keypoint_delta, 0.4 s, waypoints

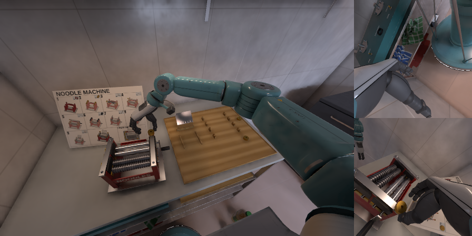R -138 389 338, 0 100 0, -98 0 -21, 50, tips 21 8 125, 24 73 126, 6 73 125. L -308 749 -227, -14 89 -44, 6 -44 -90, 96, tips 15 12 123, 21 -106 124, 4 -106 125. Base. Head -17 43. Camera 1360, 0 69 72, 100 0 0

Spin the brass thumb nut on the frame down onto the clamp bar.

R510500467486500508514500492t497511500i500500500m500501500 L500500500t500500500 B500500500
